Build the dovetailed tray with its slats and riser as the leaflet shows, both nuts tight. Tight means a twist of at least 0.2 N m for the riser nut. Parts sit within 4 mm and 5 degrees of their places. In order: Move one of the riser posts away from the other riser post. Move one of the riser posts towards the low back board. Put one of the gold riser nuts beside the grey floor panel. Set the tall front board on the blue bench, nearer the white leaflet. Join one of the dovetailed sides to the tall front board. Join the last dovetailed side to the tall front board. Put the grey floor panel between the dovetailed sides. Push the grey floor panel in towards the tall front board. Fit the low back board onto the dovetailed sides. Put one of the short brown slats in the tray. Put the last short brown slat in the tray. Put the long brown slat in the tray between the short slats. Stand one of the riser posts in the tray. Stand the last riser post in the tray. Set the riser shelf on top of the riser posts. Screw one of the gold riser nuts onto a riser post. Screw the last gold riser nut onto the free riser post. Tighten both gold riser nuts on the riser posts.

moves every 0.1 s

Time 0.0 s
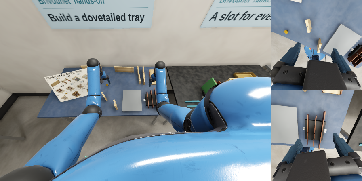C557 R552675385500600500595500531094e553639308 L436658370500600500595500531094e445623295

hold
B501500499
B504500498
L500500500 B507500495
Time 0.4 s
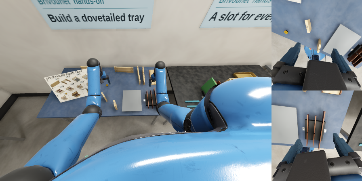C557 R552675385500600500595500531094e553639308 L436658371500600500595500531094e444623295

B511500493
B514499490
B518499488
B521499486
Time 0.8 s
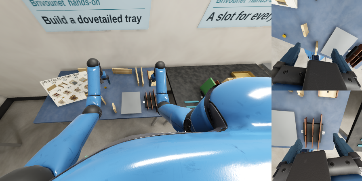C557 R552675385500600500595500531094e553639307 L436658371500600500595500531094e445623294

B523499485
B525499483
B527499482
B529499481
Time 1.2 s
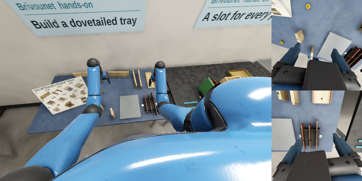C557 R552675385500600500595500531094e553639308 L436658371500600500595500531094e444623295

B530499480
B531499478
B532498478
B532498479
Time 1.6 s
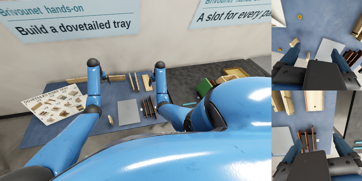C557 R552675385500600500595500531094e554639308 L436658371500600500595500531094e445623295

B531498479
B530499479
B529499480
B528499482
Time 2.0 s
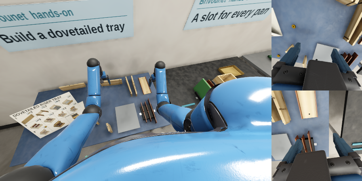C558 R552675385500600500595500531094e553639306 L436658370500600500595500531094e444623293

B526499483
R500499499 B523499484
B520499486
B518499488
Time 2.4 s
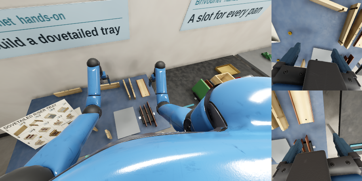C558 R552675384500600500595500531094e553639306 L436659370500600500595500531094e445623293

B515500490
B511500492
B508500495
B505500498
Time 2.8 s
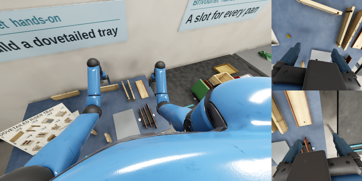C558 R552675384500600500595500531094e553639307 L436658370500600500595500531094e445623294

hold
hold
hold
L497504489503498500460
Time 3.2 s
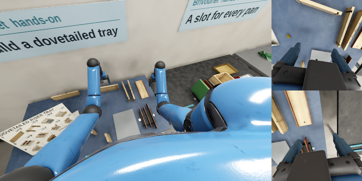C557 R552675385500600500595500531094e553639308 L436658370500600501595500532094e444623295

L492510477505495501460
L487516462506492501460
L483519451506490500500
L481521445504489500500
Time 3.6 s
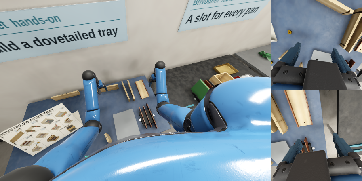C558 R552675384500600500595500531094e553639307 L431665355499600509591497542094e444637277

L481522442501489500500
L482523441499488500500
L482524442497488499460
L481524442495488499500
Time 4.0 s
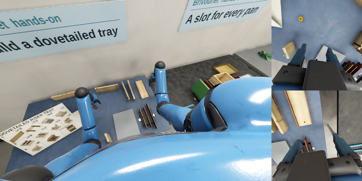C557 R552675385500600500595500531094e553639308 L422676326498600508581497559054e445647254

L481523441494488499500
L482523441495489498500
L482523441495489498500
L482523443497489499500
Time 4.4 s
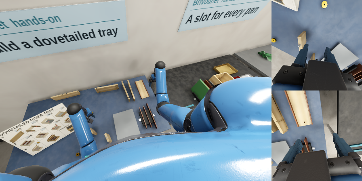C557 R552675385500600500595500531094e553639308 L414686300500600501569499572050e450650235

L484521449499489500500
L488516460499492500500
L492510474499495501500
L495505487499497501500
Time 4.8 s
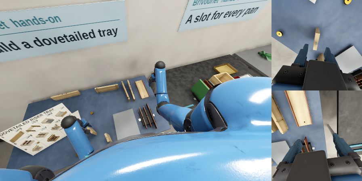C557 R552675385500600500595500531094e553639308 L409692285500600500561500579050e457649224

hold
hold
hold
L500510501
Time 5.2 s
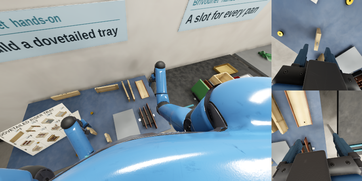C557 R552675385500600500595500531094e553639308 L409693284500600500560500580050e458649223

L500521502
L500527501
L500529501
L500526500
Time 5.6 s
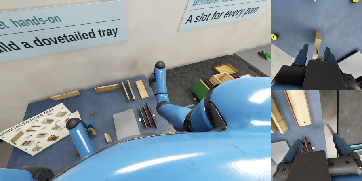C557 R552675385500600500595500531094e553639308 L409705285500600500560500580050e458649223

L500520500
L500515499
L500513499
L500512500
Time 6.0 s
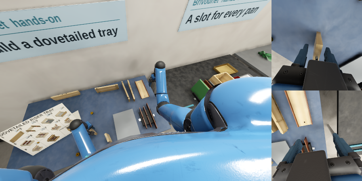C557 R552675385500600500595500531094e553639308 L409712285500600500560500580050e458649222

L501512500
L500512500
L500511500
L500506500
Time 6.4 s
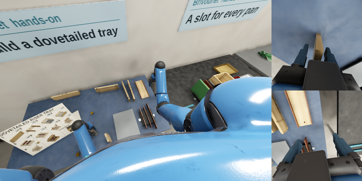C557 R552675385500600500595500531094e553639308 L409717285500600500560500580050e458649223

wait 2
L500500500500500500460
L500500500500500500460
L500500500500500500460
hold
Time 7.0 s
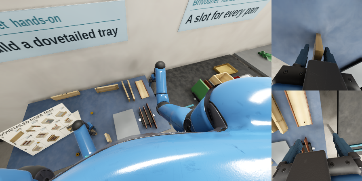C557 R552675385500600500595500531094e553639308 L409718285500600500560500580039e458649223

L500500500500500500460
L500499500500500500468
hold
hold
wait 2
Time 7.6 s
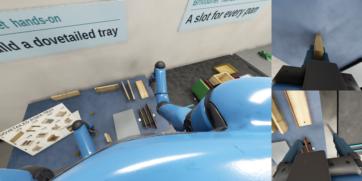C557 R552675385500600500595500531094e553639308 L409717285500600500560500580019e458649223

L497488497
L490478493
L474482481
L458491470
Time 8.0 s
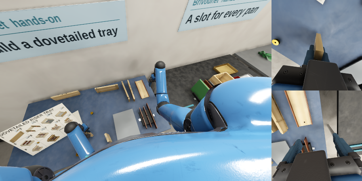C557 R552675385500600500595500531094e553639308 L400711279500600500560500580019e458649224

L449497465
L446500463
L446501463
L446501463
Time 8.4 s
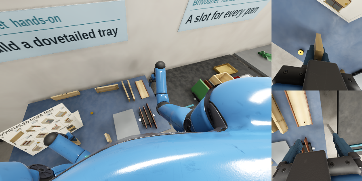C557 R552675385500600500595500531094e553639308 L377711263501600501560499580019e452650231

L447501463499499501500
L449502464
L461507472
L475513482
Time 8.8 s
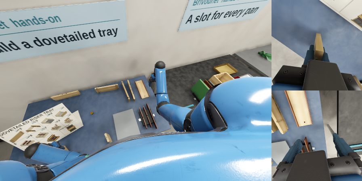C557 R552675385500600500595500531094e554639308 L358713249500600500560500580019e438649234

L488514492
L496511498
L500506500
hold
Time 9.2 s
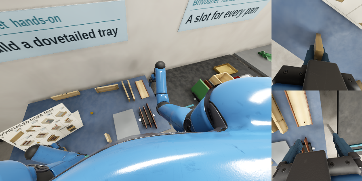C557 R552675385500600500595500531094e553639308 L356718248500600500560500580019e434648234

hold
hold
L500500500500500500525
hold
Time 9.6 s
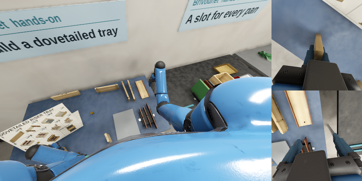C557 R552675385500600500595500531094e553639308 L356718248500600500560500580019e434648234

hold
hold
hold
L500500500
L500498500
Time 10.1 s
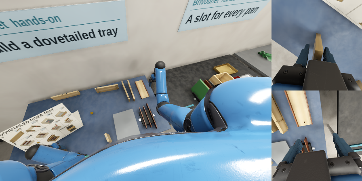C557 R552675385500600500595500531094e553639308 L356718248500600500560500580044e434648234

L500488500
L500476500
L500463500
L501455501500500500506
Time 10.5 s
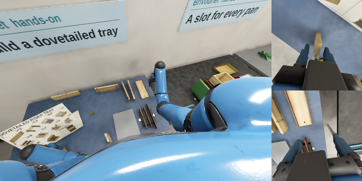C557 R552675385500600500595500531094e553639308 L356708248499600500560501580044e435648234

L506455507500501500500
L513462516500502499500
L526478529500503499500
L537493540500505499500
